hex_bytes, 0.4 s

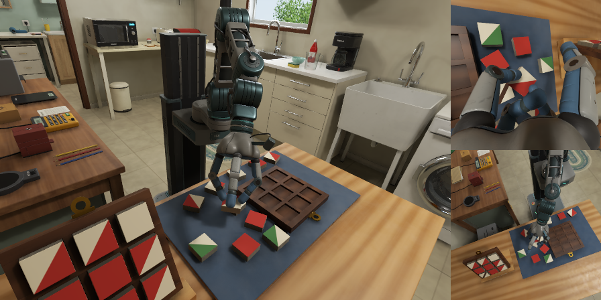R 42 402 461, -9 83 -55, -99 -2 13, 28, tips 0 -25 158, 94 0 157, 0 22 158, 23 0 99. Base. Camera 494, 3 51 86, 100 -6 0

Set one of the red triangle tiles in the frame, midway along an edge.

6F24A371A9CB7EC4E3ECA800800800800800800800800800800800800800800800
